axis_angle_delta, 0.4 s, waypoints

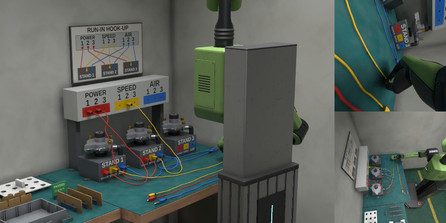R 445 -463 21, 8 -60 -80, 99 14 0, 0, tips 14 37 124, 16 58 125, 6 44 69, -10 40 61. Base. Camera -1167 1240 733, 76 -62 -21, -64 -77 -1

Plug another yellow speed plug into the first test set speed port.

position: 0.8 3.3 6.2; rotation: -0.75 0.01 0.66 4.8; thumb: 0.4 2.7 -1.2; index: 0.4 -2.6 -1.2; middle: 0.0 0.0 -0.4; ring: 0.0 0.1 -0.4
base: 0.0 0.0 0.0
